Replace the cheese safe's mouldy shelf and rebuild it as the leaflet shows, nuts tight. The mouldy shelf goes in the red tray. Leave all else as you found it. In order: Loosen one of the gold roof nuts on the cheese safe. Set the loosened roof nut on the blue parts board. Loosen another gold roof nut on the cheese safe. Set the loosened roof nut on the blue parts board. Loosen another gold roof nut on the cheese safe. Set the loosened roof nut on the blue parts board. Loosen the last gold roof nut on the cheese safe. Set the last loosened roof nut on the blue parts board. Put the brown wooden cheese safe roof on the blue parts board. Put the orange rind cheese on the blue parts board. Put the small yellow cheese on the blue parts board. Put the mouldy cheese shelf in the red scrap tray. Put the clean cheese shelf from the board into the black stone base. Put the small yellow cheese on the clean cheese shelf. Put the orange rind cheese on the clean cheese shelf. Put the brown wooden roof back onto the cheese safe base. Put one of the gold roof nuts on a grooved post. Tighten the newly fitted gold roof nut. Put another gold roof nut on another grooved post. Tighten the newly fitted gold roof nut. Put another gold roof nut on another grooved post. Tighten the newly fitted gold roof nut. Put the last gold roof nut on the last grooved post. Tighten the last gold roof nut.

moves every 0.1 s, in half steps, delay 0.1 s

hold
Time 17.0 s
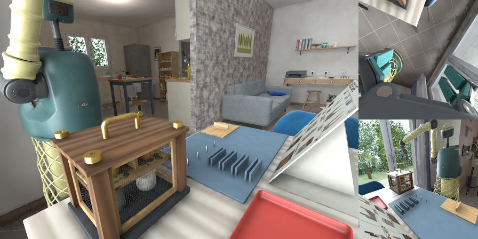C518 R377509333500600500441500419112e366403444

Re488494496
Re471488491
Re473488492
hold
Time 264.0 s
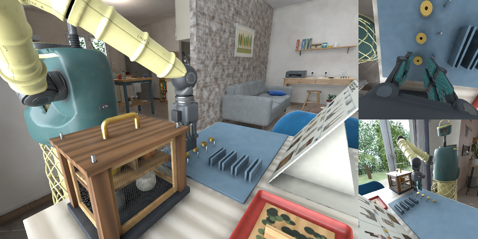C518 R504572390500600500565500424036e413452342

R498528501
R498516501
R501506502
R501502502
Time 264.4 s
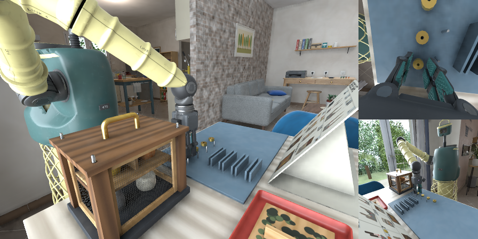C518 R504577390500600500565500424036e415455342

hold
hold
R500500500500500500476
hold
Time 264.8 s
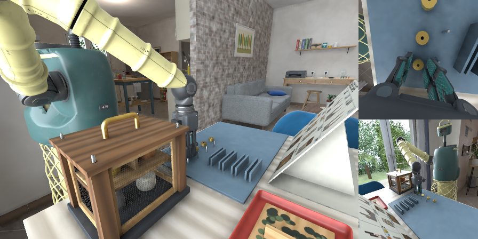C518 R504578390500600500565500424033e415455342

hold
hold
hold
hold
R498472501
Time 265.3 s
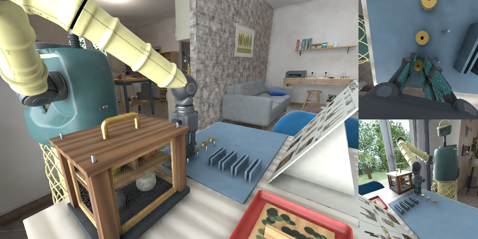C518 R504578390500600500565500424021e415455342

R497442499500494500500
R492416498500478500500e461476488
R485406495501460502500e451484479
R482406489501442502500e446488474
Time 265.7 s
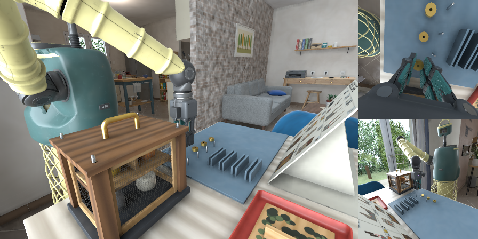C518 R502561390500600500576500436021e406450340

R477408488498426501500e446496471
R474408487498418501500e446498471
R472410488499418503500e450502473
R473412485499420503500e453504474
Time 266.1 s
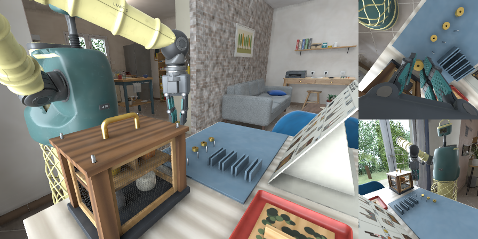C518 R497541387501600500599499489021e394449333

R470416485499418503500e453506474
R464426481499418503500e453510474
R457438476498418501500e449516472
R449452472499418503500e443522466
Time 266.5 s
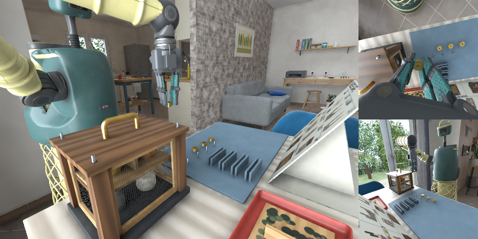C518 R489525383501600500587500549021e383451327

R438464469499418503500e438528464
R431478464499420503500e432534461
R430490462499424503500e430540462
R440498468499436503500e441536469
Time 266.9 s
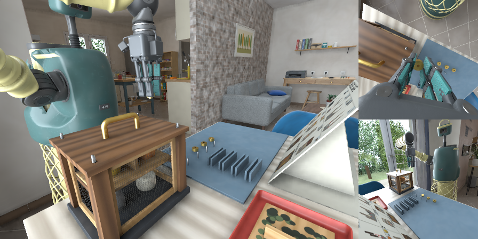C518 R474519375501600500543500590021e368458319

R454500476499454503500
R475500489499476503500
hold
R501500502500498500500
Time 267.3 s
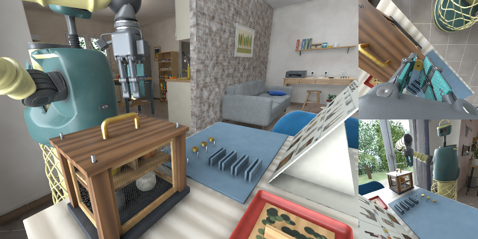C518 R468519372500600500523500597021e362462316

hold
hold
R500500500
hold
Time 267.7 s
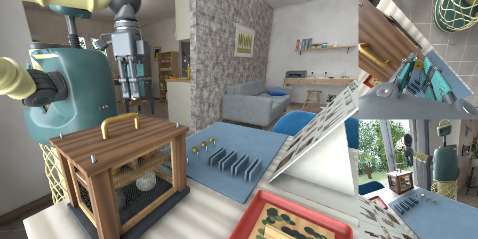C518 R468519372500600500522500597021e362462316

hold
hold
R502522496
R508544493
R506546494
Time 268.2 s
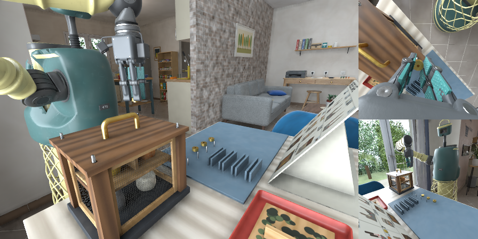C518 R469524371500600500522500597021e362464315

R502536496
R500524500
R501514502e503512494
R501506502
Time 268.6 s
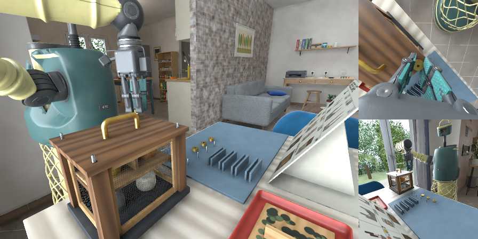C518 R469530370500600500522500597021e363465315

R500502500
hold
hold
R501506502
R501512502500508500500
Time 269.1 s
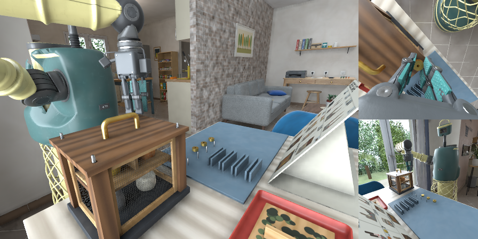C518 R469530370500600500522500597021e363467314

R500510500500544500500
R501508502500582500500e498482508
R501508502500598500500e499480510
R500508500502602499500e497478511
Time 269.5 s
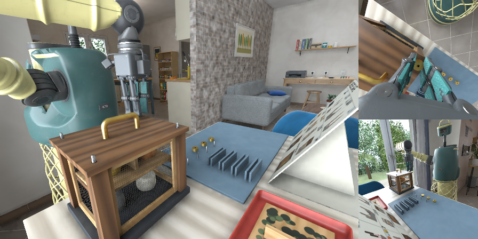C518 R469531370500600500560500580021e363463316

R500508500501602497500e495476512
R500508500499604498500e496474514
R500508500502604499500e497472515
R500508500502606499500e497470515
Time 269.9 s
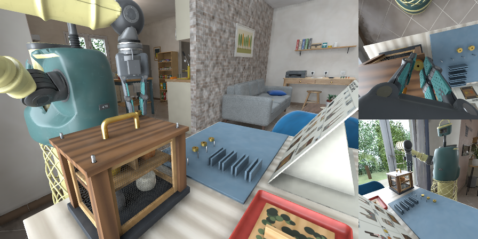C518 R469531370500600500599500516021e362457319

R500508500500610500500e498468517
R500508500500608500500e498468520
R500508500502608499500e499466522
R500508500501608497500e497464523
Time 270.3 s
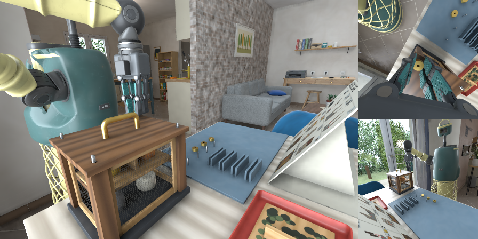C518 R469531370500600500585500447021e361452322

R500508500499608498500e501462525
R500508500500610500500e503460529
R500508500500608500500e502458531
R500508500500608500500e502456536
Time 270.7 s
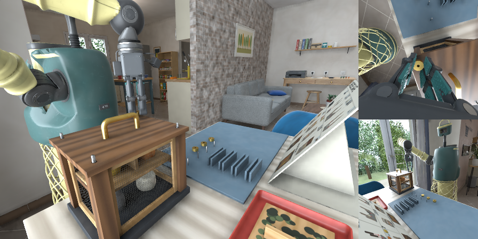C518 R469531370500600500509500400021e361441329

R500508500500608500500e503454537
R500508500500608500500e505450541
R500508500500608500500e506448547
R498508501500608500500e506448552
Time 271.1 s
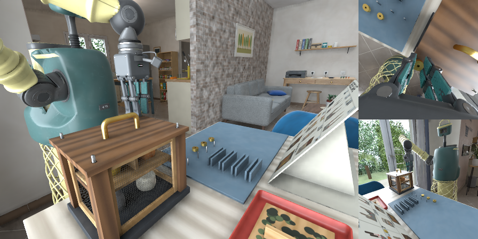C518 R469531370500600500434500425021e361430338

R498508501499608498500e509446557
R498508501499608498500e513444564
R498508501500610500500e517444571
R498510501500610500500e520444576
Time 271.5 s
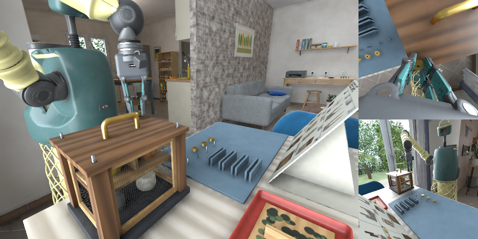C518 R469531370501600500400501497021e363418352

R498510501500608500500e523446581
R498510501500606500500e528448585
R498510501500574500500e523464565
R498510501498534501500e515484531
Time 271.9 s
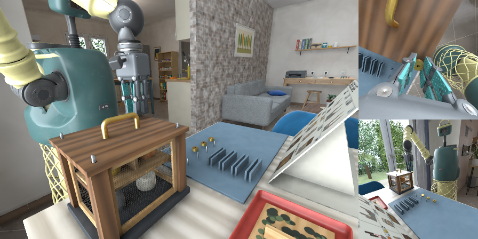C518 R469531370501600500426500568021e367408367

Re507498508
hold
R498510501501500502512
R498510501501498502500
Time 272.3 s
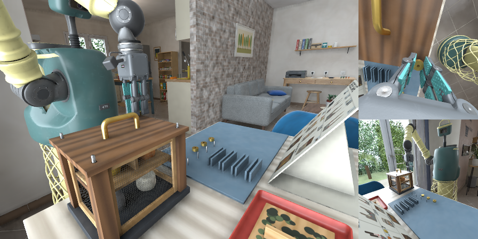C518 R469531370500600500432500573021e368408368

R500508500500496500500
R501498502500480500500
R499496503500460500500
R500498500500434500500e484530447
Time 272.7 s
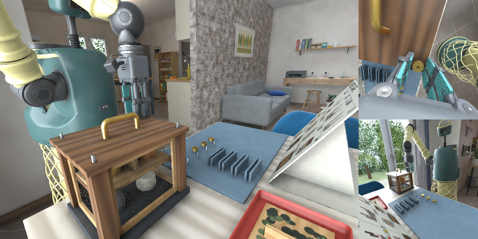C518 R469532371500600500427500568033e368409366

R502498499498408501500e481546426
R502498499498394501500
R500498500501392502500e484556424
R501498502501390502500e485560426
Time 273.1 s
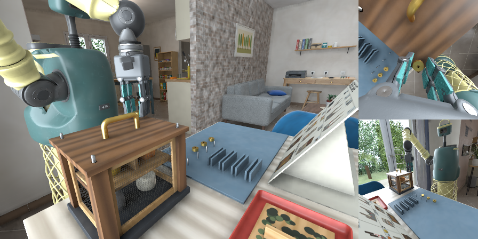C518 R469532370500600500401500511033e364417353

R500500500500390500500e490560434
R500500500498390501500e492558442
R501498502498392501500
R501500502501390502500e498554453
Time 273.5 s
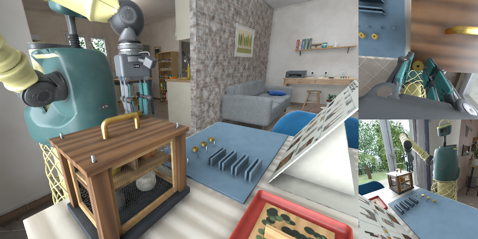C518 R469531370500600500433500426033e361433336

R501500502501392502500
R500502500498392501500e500550461
R501500502498390501500
R501500502501392502500e503546468
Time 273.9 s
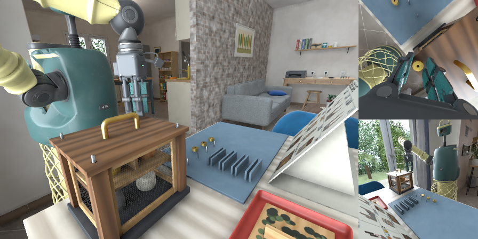C518 R469531370500600500499500400033e361441329

R500500500501394502500
R500500500498396501500e501540474
R501500502498396501500
R501500502499396503500e506536478
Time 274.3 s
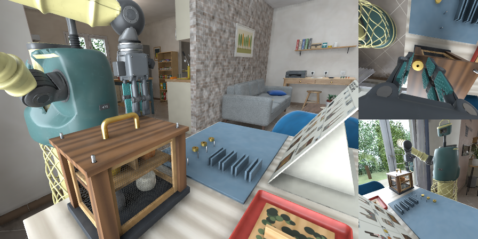C518 R469531370500600500579500438033e361452322

R500500500500396500500
R500502500500396500500
R499500503498396501500e504532484
R501498502499396503500
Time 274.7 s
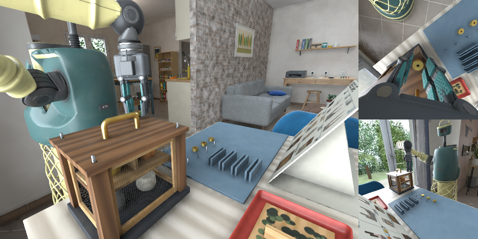C518 R469532370500600500600500503033e362457319

R500500500499396503500
R500500500500396500500e504530486
R499500503500396500500
R501500502498406501500e505526488
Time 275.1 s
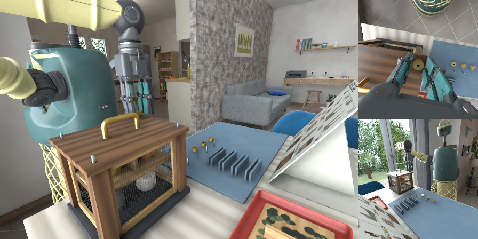C518 R469531370500600500568500573033e363464315

R501500502498444501500
hold
hold
R500500500500500500479
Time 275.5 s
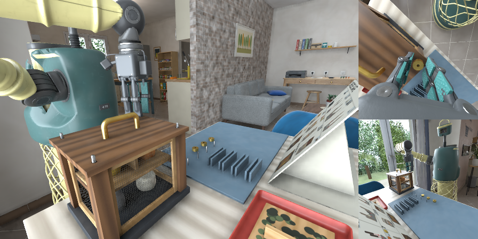C518 R469531370500600500529500596033e364467314

R500500500500502500500
R501500502500508500500
R503498501500526500500
R503498501502546499500
